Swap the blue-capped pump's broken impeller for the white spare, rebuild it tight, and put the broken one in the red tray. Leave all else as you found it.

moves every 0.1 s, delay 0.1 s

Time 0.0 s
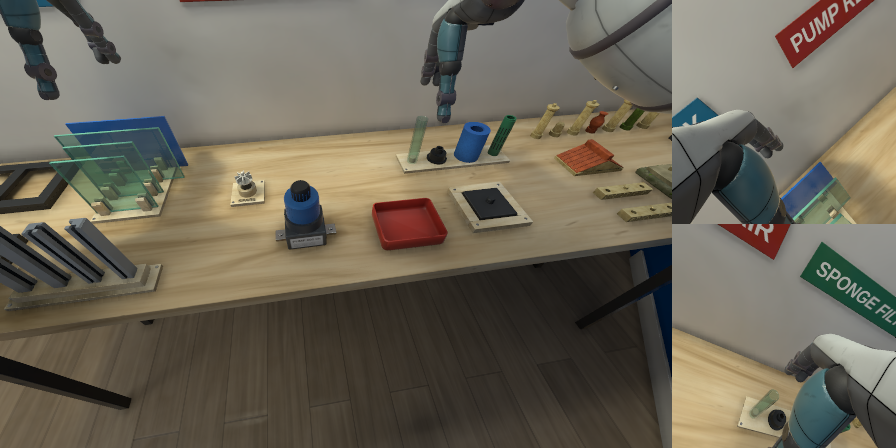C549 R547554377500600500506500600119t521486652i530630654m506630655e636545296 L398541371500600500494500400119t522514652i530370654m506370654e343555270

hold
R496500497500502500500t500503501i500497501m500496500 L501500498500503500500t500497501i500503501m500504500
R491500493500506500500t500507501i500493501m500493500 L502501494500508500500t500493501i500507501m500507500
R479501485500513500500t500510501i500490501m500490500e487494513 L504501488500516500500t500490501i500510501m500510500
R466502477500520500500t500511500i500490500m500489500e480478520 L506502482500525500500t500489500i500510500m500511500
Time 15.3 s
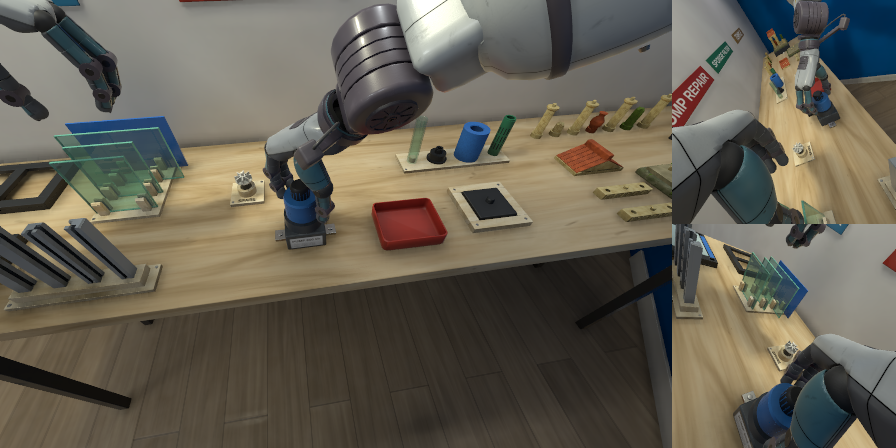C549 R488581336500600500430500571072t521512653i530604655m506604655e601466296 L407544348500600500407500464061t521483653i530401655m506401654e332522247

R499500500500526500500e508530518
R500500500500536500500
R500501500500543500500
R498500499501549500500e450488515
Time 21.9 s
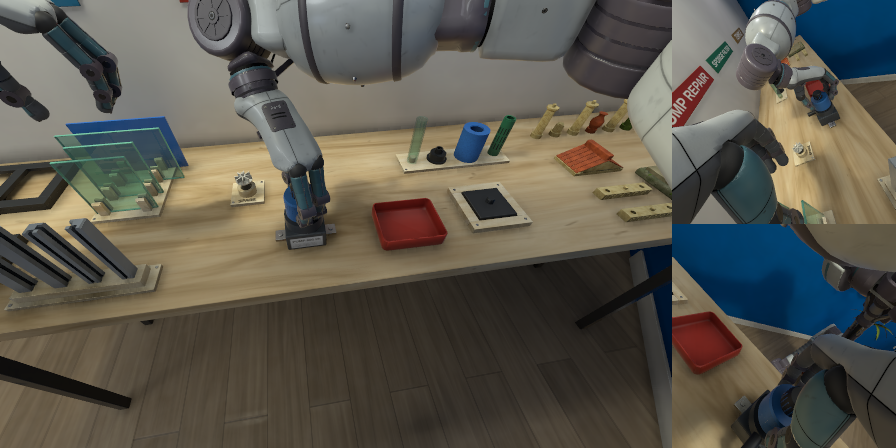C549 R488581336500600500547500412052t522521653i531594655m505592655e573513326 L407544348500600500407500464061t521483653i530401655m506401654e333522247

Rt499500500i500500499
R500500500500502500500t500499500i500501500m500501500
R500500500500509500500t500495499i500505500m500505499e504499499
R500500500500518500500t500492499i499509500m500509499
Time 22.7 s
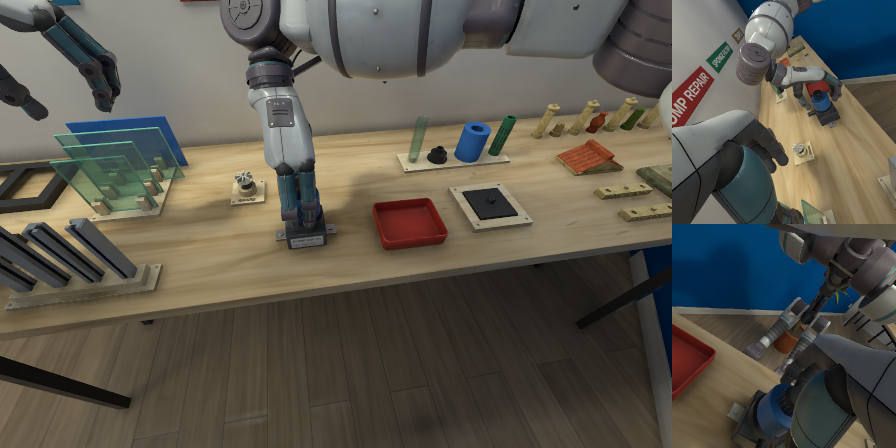C549 R488581336501600500494500400073t521511653i530605655m505604654e587512323 L407544348500600500407500464061t521483653i530401655m506401654e333522247

R500499500500556501500e552491479
R500499500500556502500i500499500e552486475
R500499500500556502500e548479472
R501500500500555502500e539468470
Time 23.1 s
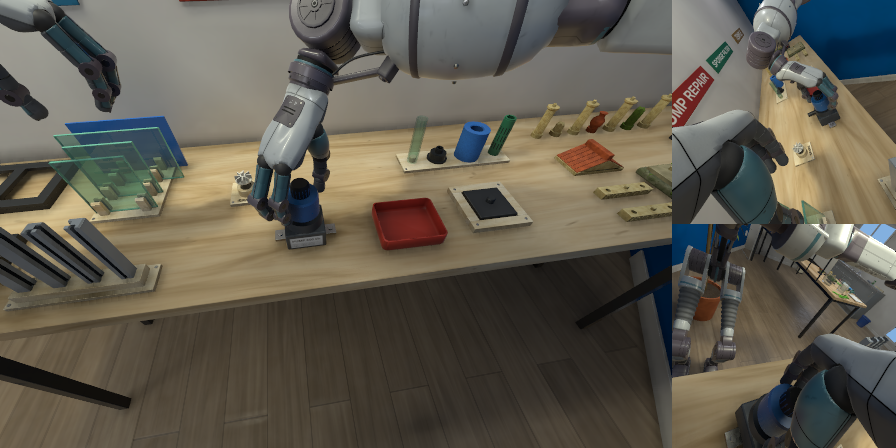C549 R488581336502600500424501435071t521512653i530604655m505604654e606506313 L407544348500600500407500464061t521483653i530401655m506401654e333522247

R501500500501549502500
R501499500501542502500e512452473
R500500499501536501500
R500500499501528501500
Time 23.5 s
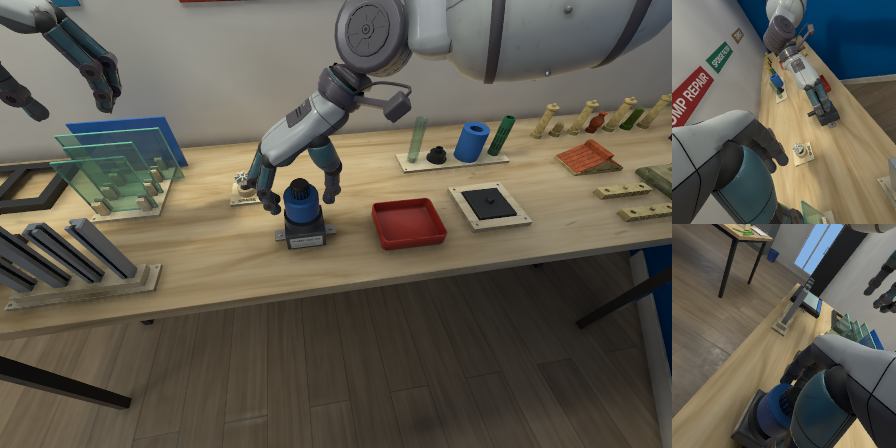C549 R488581337501600499400501496071t521512653i530604655m505604654e611486303 L407544348500600500407500464061t521483653i530401655m506401654e332522247

R500500499501519501500
R501500500501515500500
R501500501501514500500e480465487
R500500500501513500500
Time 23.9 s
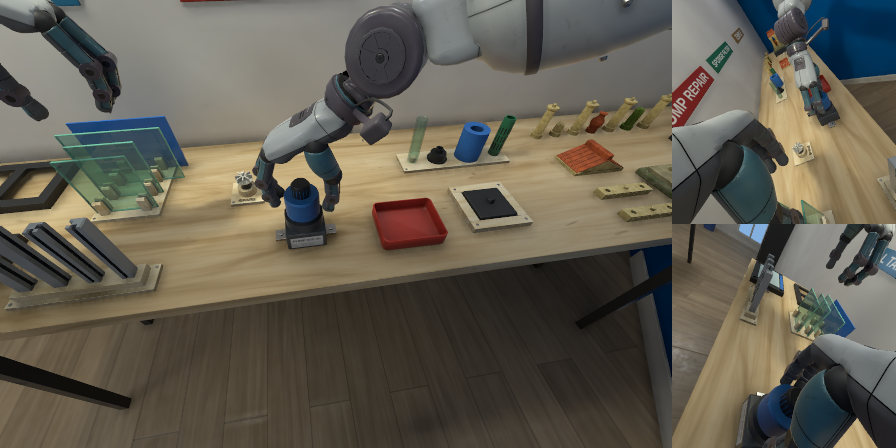C549 R488581336500600500403500525071t521512653i530604655m505604654e605470297 L407544348500600500407500464061t521483653i530401655m506401654e333522247

R499501499500513500500e471462486
R500500499500514500500e472466487
R501500500500514499500e485481492
R501500500500515500500e496495497
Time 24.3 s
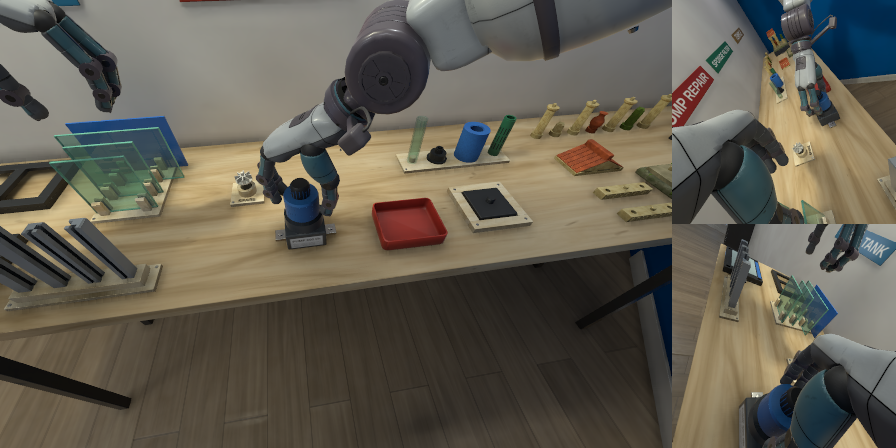C549 R488581336500600499410500543071t521512653i530604655m505604654e596458292 L407544348500600500407500464061t521483653i530401655m506401654e333522247

R501500501501517500500e503503501
R500500501501517500500e510511505
R499499501501517500500e515520509
R499500500500517500500e516524511
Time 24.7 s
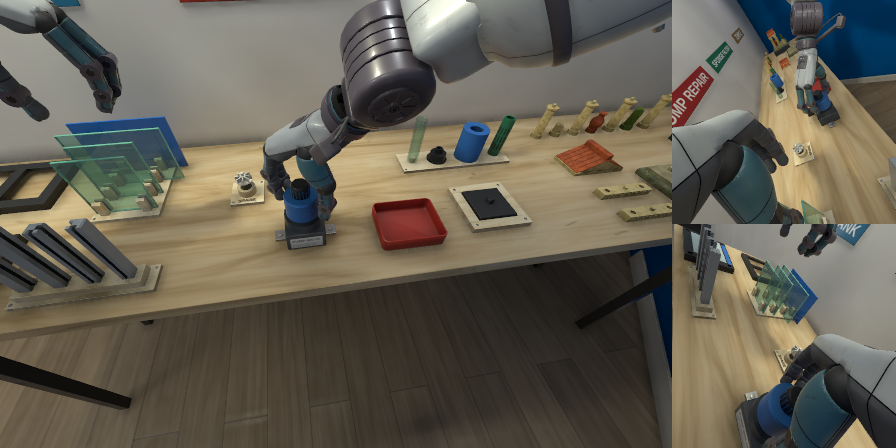C549 R488581336500600500422500563071t521512653i530604655m505604654e599463294 L407544348500600500407500464061t521483653i530401655m506401654e333522247

R500500500500517500500e514524512
R500500500500523500500e508524515
R500499500501533500500
R499500500501541500500e471499514
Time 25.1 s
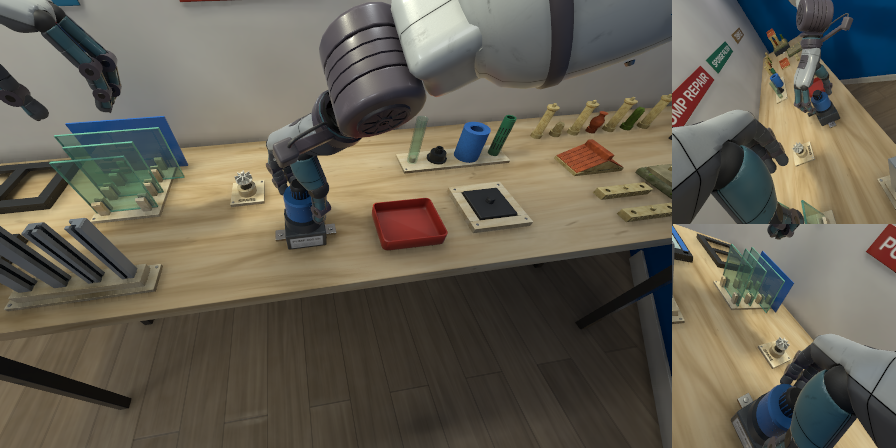C549 R488581336500600499445501584071t521512653i530604655m505604654e602471300 L407544348500600500407500464061t521483653i530401655m506401654e332522247

R498500500501547500500e453488513
R498501499500552500500
R498500499500554499500e451514527
R499501499500554499500e463544538
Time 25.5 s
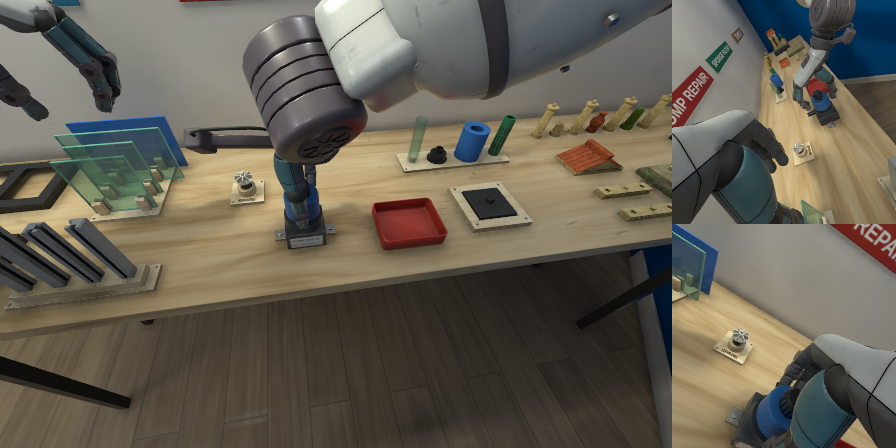C549 R488580337498600500511500599071t521512653i530604655m505604654e584471307 L407544348500600500407500464061t521483653i530401655m506401654e333522247

R501502499499554499500e463543534
R501502499499555498500
R499501498499555498500e453507512
R497501497499553498500e458500506
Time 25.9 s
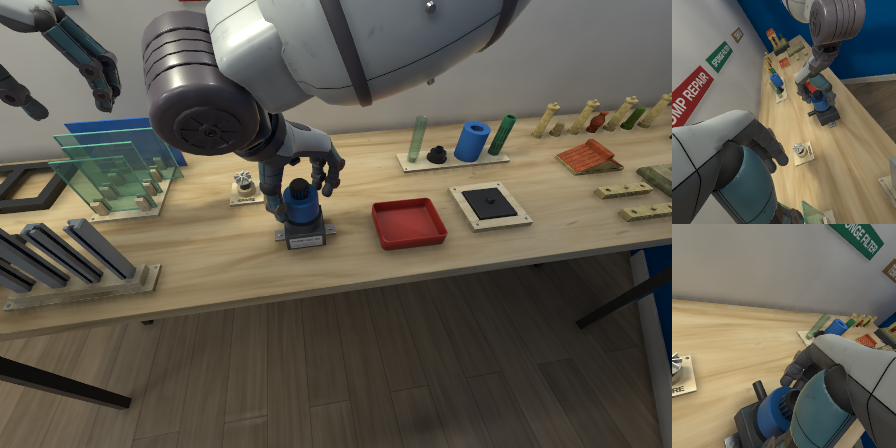C549 R488580336498600500578501562071t521512653i530604655m505604654e569483317 L407544348500600500407500464061t521483653i530401655m506401654e332521247

R498500499499535498500
R499500500499515499500
hold
hold
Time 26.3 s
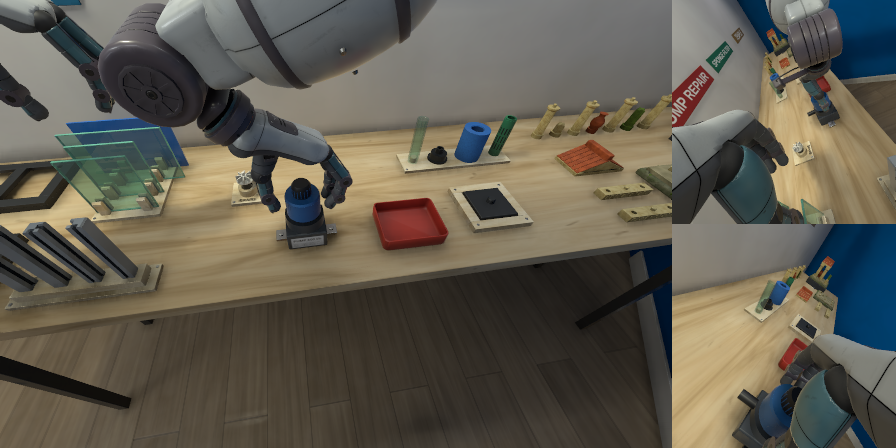C549 R488580336500600500597500525071t521512653i530604655m505604654e563483317 L407544348500600500407500464061t521483653i530401655m506401654e333522247

Rt500502500i500498500m500499500
R499500500500499500500t500506500i500495500m500495500
R500501500500498500500i500495500
Rt500505500i500495500m500495500
